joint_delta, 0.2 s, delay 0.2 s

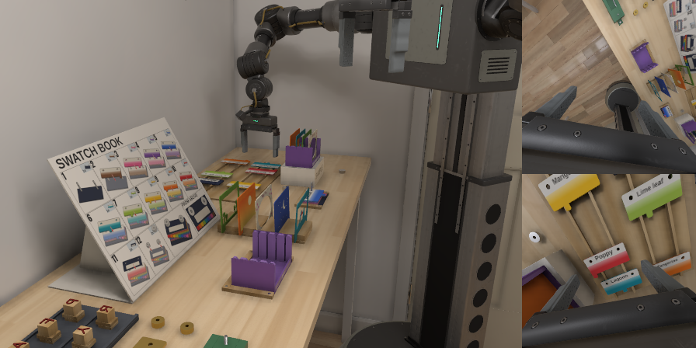R joints 86 69 -122 117 -58 -16 -79, 350 -449 86, -1 0 -100, 54 -84 -1, 110. L joints 135 32 -133 89 -75 37 138, 551 350 439, 0 0 -100, 0 -100 0, 110. Torso joints 857. Base. Camera 1027 947 494, -42 -86 -30, -90 44 0

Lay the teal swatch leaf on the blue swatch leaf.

R447569480472576481272500 L499499499498500500498500 B500500500
